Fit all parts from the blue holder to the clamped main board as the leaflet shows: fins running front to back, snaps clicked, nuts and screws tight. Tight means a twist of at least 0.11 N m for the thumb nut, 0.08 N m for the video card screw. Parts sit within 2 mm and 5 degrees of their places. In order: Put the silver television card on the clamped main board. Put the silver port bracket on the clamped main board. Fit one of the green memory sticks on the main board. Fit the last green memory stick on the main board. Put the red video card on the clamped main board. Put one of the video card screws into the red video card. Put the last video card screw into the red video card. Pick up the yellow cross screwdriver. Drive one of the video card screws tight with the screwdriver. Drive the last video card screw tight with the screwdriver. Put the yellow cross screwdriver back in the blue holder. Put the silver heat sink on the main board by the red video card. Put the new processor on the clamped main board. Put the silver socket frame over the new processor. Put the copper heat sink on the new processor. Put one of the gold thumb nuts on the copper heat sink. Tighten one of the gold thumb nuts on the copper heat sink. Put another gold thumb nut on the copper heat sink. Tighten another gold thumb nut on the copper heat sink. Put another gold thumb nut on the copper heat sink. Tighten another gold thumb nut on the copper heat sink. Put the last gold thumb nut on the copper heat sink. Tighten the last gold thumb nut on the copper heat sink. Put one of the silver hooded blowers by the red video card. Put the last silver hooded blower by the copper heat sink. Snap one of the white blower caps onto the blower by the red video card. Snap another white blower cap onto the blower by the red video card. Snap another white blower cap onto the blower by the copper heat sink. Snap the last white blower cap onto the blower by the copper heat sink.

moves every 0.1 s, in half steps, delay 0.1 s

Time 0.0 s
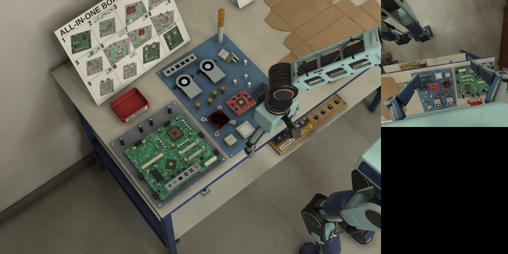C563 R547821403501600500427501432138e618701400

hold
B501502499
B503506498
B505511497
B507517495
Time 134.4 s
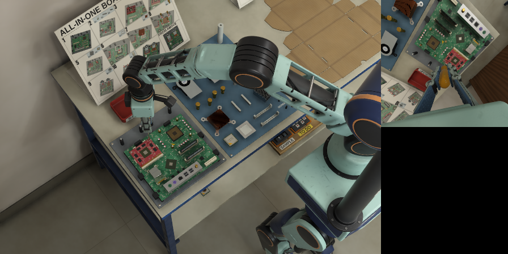C563 R460852431500600500500500400018e528734404

R500500500500496500500
R500496500500492500500
R500488500500490500500
R499480498500488500500
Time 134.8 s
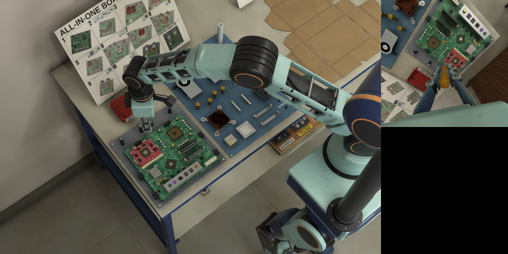C563 R460852431500600500504500400018e528734404

R494482495500470500500
R490494493500446500500
R487500493500430500500
R485500491500422500500
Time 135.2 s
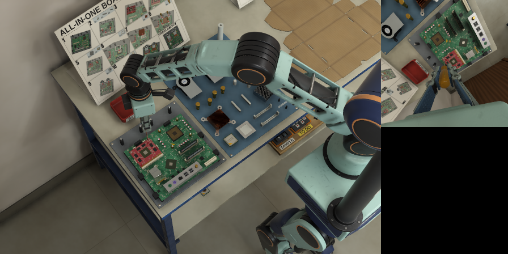C563 R459849430500600500534500406018e529733405

R484498489500418500500
R483500488502416499500
R485502487500416500500e494512512
R486500488500416500500
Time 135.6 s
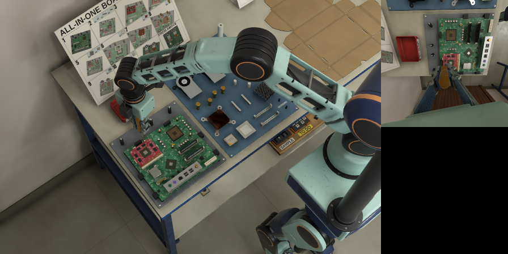C563 R455849428501600500583500444018e529735410

R486498488501416502500
R484500489500416500500
R486500488500418500500
R484500489500416500500
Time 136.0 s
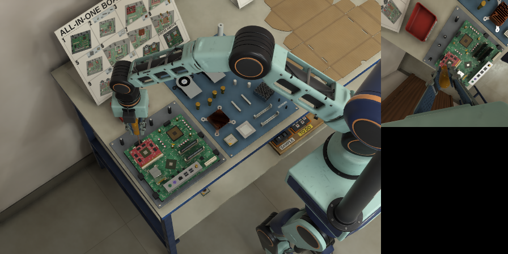C563 R452849425501600500600499505018e528737413

R483498488500416500500
R484500489500416500500
R487500490500416503500
R487500490498418501500
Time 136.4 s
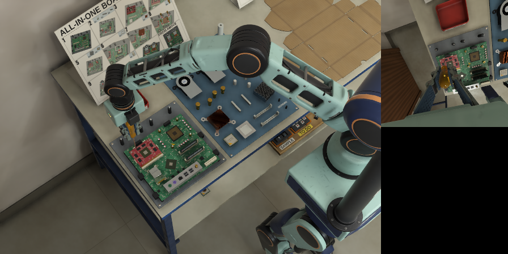C563 R448848423501600501577499564018e527741417

R486500488500420500500
R484500489500424500500e492514503
R490500493500442500500
R494502495501464502500
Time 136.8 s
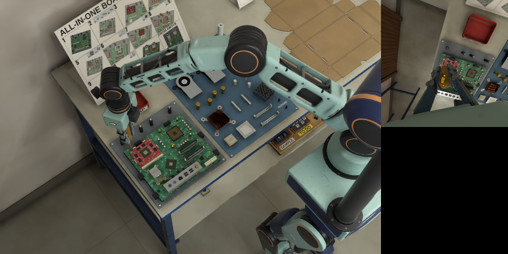C563 R445848421501600501529499596018e526744419

R498504497501480502500
R499504498500490500500
hold
R500504500500498500500
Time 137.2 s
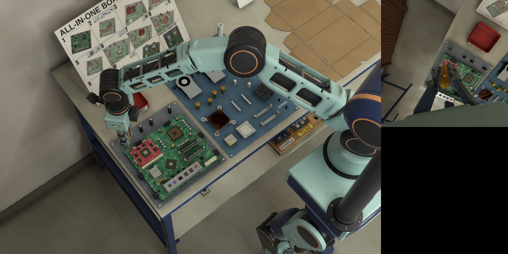C563 R445849420500600501515499599018e525745419

R500502500
hold
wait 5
R501502502
R499506506497500500500
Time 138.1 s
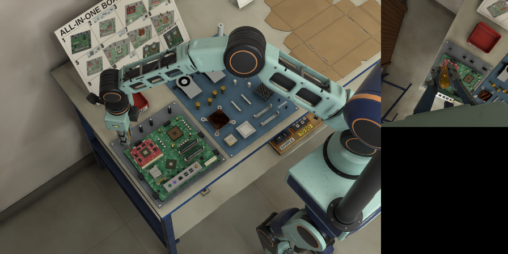C563 R445849420500600501515499599018e525745419

R499510506
R501512502
hold
R502506499500508500500
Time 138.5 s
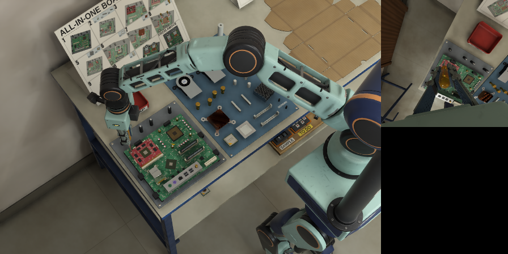C563 R445851421500600500515500599018e525746421

R500506500499544498500
R502506499499586498500
R503506498500604500500
R502506496500606500500
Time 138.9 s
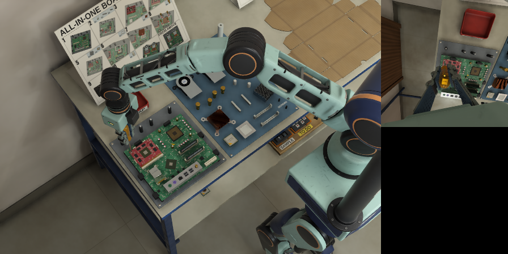C563 R445851421500600500555500583018e525746419

R500506497499606498500
R497506500498610497500
R498506497499610498500
R500506497500608500500
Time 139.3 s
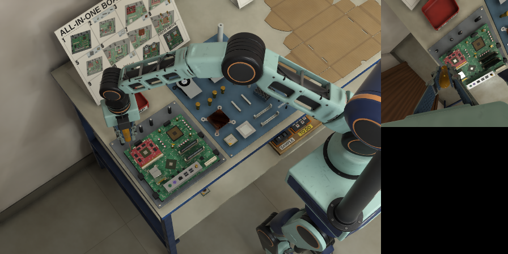C563 R445851421500600499599500517018e524744414

R500506497500606500500
R498506497500608500500
R497506500499608498500e492504463
R498506497500610500500
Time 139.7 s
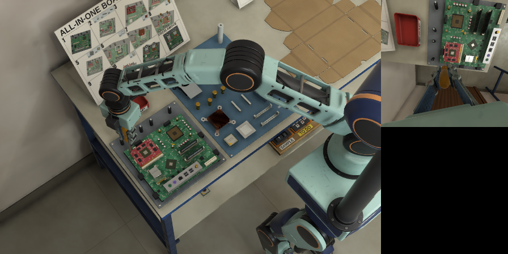C563 R445851421500600500581500441018e523743408

R500506500500610500500
R499506498502608499500
R502506499500608500500
R502506499500610500500
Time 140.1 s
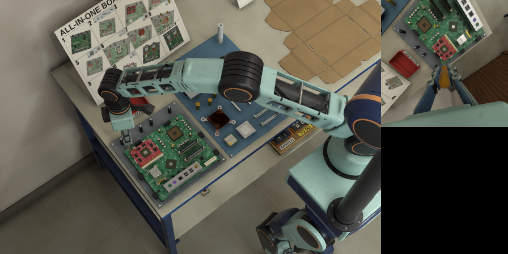C563 R445851421500600500511500401018e522744401

R500506497500608500500
R499506498499608498500
R499506498499610498500
R500506497500608500500
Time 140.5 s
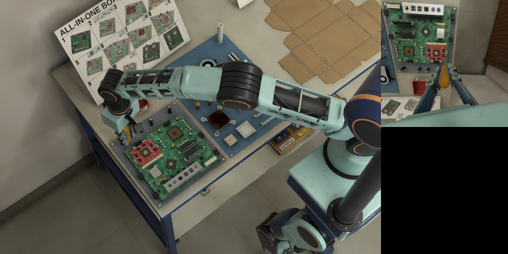C563 R446851421500600500435500424018e521744396

R500506497500610500500
R500506497500610500500
R497506500499606498500
R500506500497608500500e492516470
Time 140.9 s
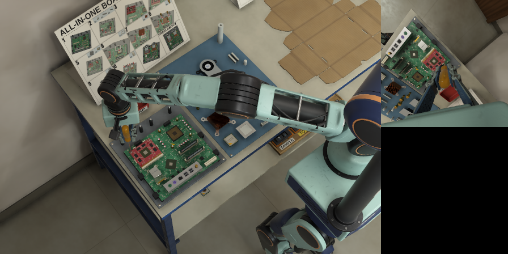C563 R446851420500600500400500496018e520746390

R502506499498608501500
R500506497500610500500
R499506496502606499500
R499506498499608498500
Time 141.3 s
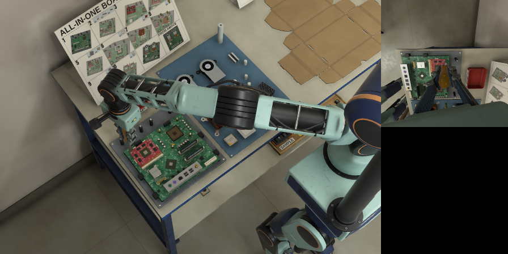C563 R446851420500600499428500570018e519749385

R499506498500608500500
R499506498500610500500
R499506498500610500500
R499504498500602500500
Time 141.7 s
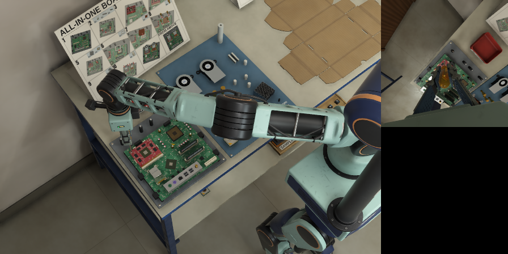C563 R446851420500600500503500600018e518752381

R499498498500562500500e498512484
R499490498500514500500
R500488500500460500500
R501492502500416500500
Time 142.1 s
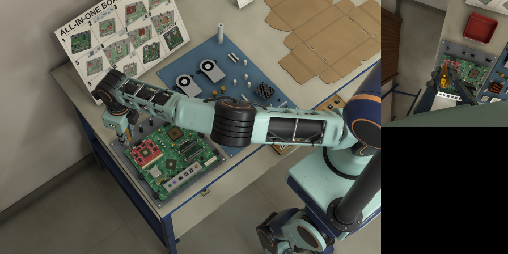C563 R445850420500600500533500595018e517754378

R500498500500396500500
R500500500500394500500
R503500500501392502500
R502500499501392502500e504486515
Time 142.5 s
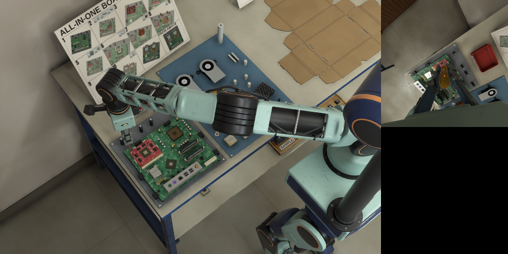C563 R445850420500600500457500590018e518750382

R500498500500394500500
R497498500502392499500
R500500503500392500500
R500500500500396500500
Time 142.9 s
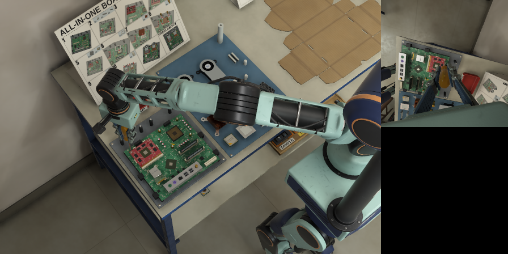C563 R445849420500600500405500530018e519747386

R498498501500394500500
R500500500500394500500
R500502500500392500500e506492521
R503500500501394502500
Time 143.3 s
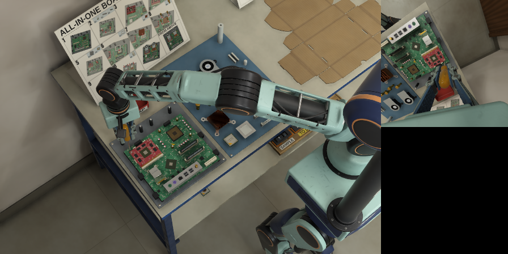C563 R445850420500600500413500452018e520745392

R502498499501394502500
R498498501500392500500
R498500501502394499500
R500502500500394500500
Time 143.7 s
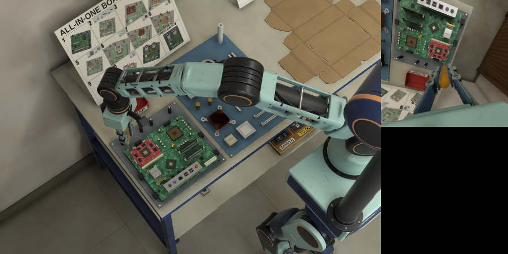C563 R445849421500600500476500403018e522743398

R500500500500394500500
R498498501500394500500e505500519
R500500500501392502500
R502500499501392502500
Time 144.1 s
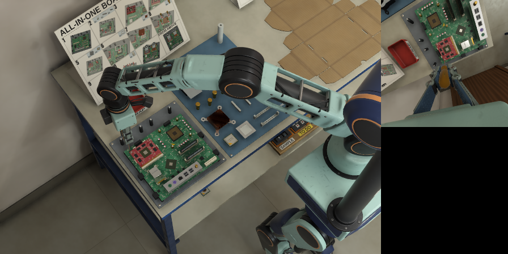C563 R445849421500600500554500416018e522743403

R501498502500394500500
R500500500500394500500
R499502498500394500500
R500500500501392502500
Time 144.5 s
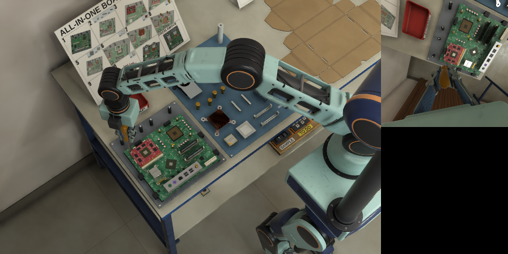C563 R445849421500600500598500482018e524743409

R500498500501394502500
R500500500500394500500
R500500500500392500500e501506522
R500500503498392501500
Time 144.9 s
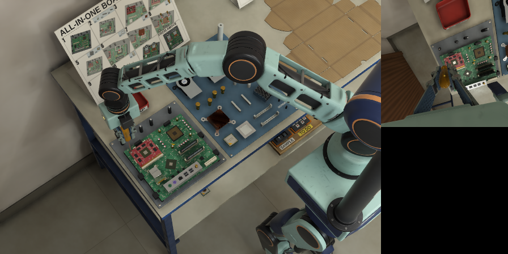C563 R445849421500600500581500559018e525744415

R501500502498392501500
R502500499501402502500
R500500497501438502500
R500500500500478500500
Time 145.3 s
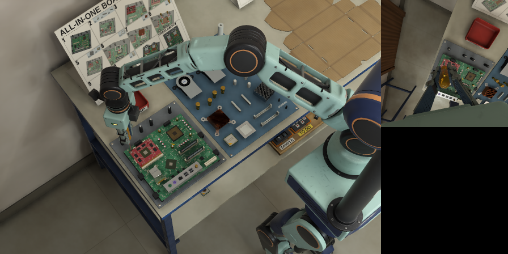C563 R445849421500600500518500598018e526745420

hold
R500500500
hold
R499504498
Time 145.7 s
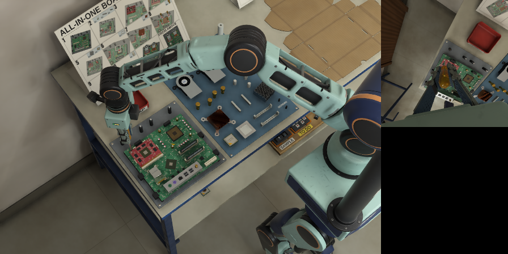C563 R445849421500600500515500599018e526745420

R497508500
R497512500
R500510500
R502506499
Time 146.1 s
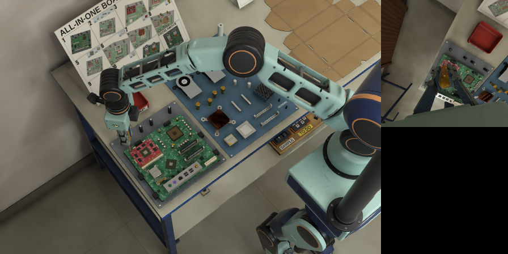C563 R445851421500600500515500599018e525747420

R502506499500506500500
R502506499500544500500
R500506500499586498500
R500506500499606498500
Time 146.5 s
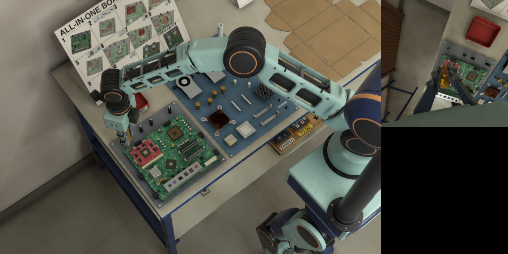C563 R445851421499600500537500593018e525746419

R502506499499608498500
R503506498500608500500
R500506497499606498500
R500506497499610498500e490500467
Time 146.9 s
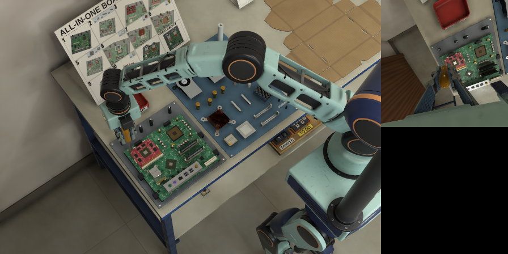C563 R445851421499600500593501538018e524744415

R500506497499610498500
R499506498499608498500
R499506498499610498500
R500506497500608500500
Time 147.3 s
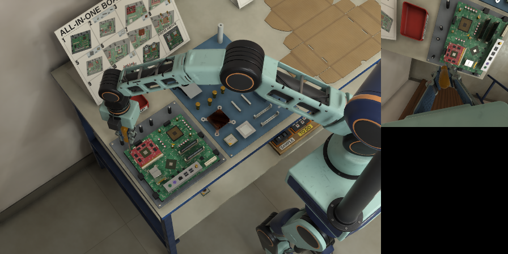C563 R445851421500600500590500457018e523744408

R500506497500608500500
R502506499498608501500
R502506499498606501500e492502470
R500506500499610498500
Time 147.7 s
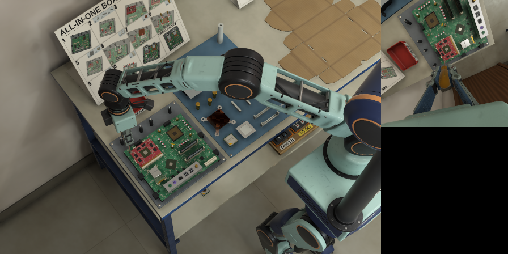C563 R445851421499600500532500405018e522743403

R499506498499610498500
R500506497500608500500
R500506497500608500500
R500506500497610500500
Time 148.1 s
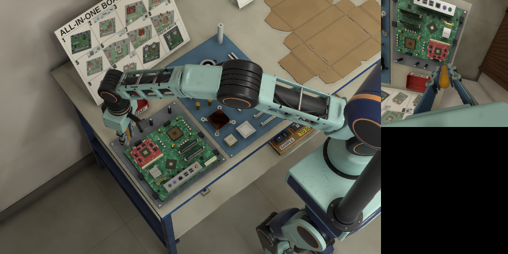C563 R445851420500600500452500413018e521744397

R500506500497608500500e494510469
R500506497500608500500
R502506496500610500500
R502506496500608500500
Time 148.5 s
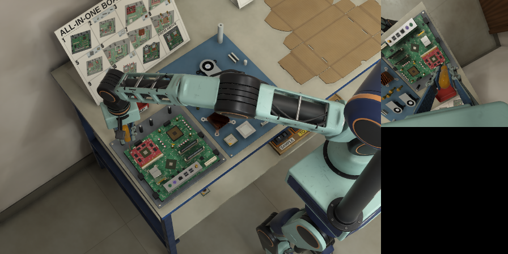C563 R445851420500600500403500476018e520746391

R500506497497606500500
R500506497497610500500
R499506498497610500500
R499506496500608500500
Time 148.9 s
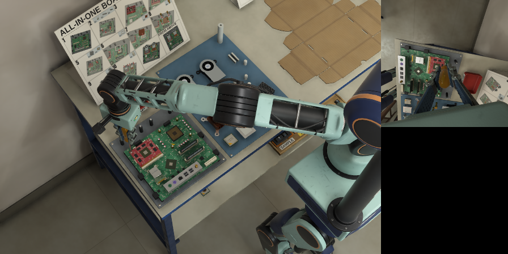C563 R446851420500600500416500554018e519748386

R499506496500608500500
R500506497498610501500e495520474
R499506498497608500500
R499506498497608500500
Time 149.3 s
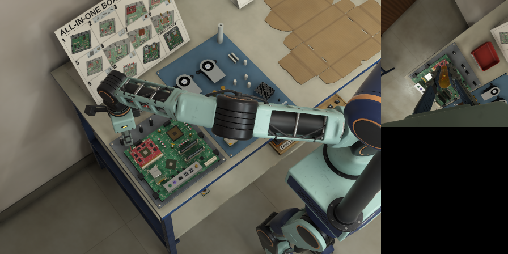C563 R446851420500600500482500598018e518751381

R500504497498600501500
R500498497498562501500
R500490497500516500500
R498488501502460499500
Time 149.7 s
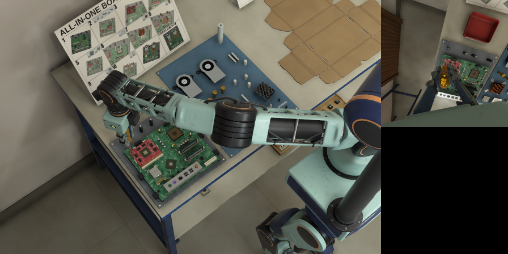C563 R445851420500600500538500592018e517754378

R501494502500414500500
R500498500500396500500e502486516
R501500502500394500500
R500498500500396500500
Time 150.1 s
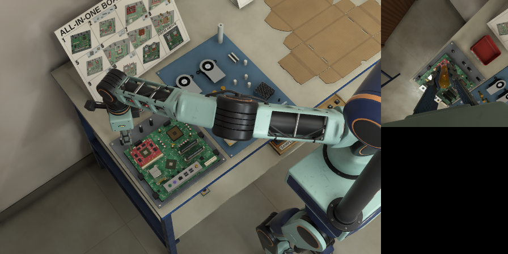C563 R446850420500600500477500597018e518751380

R500498503500394500500
R500500500500392500500
R502500499501392502500
R501500502501394502500
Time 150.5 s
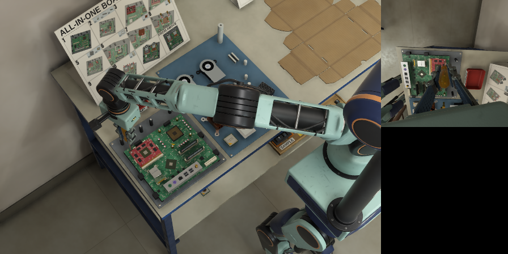C563 R445850420500600500413500549018e519748385

R500500500502394499500e502494519
R497500500502394499500
R500500500500392500500
R500498503500394500500
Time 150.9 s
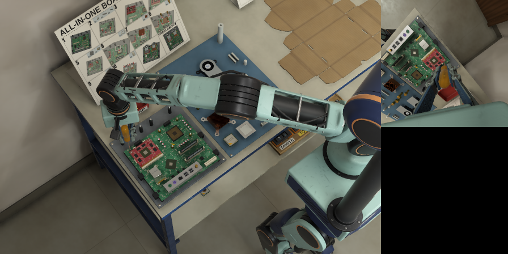C563 R445850420500600500405500470018e520745390

R501498502500394500500
R498500501500394500500
R498500501500394500500e505496519
R500500500501392502500
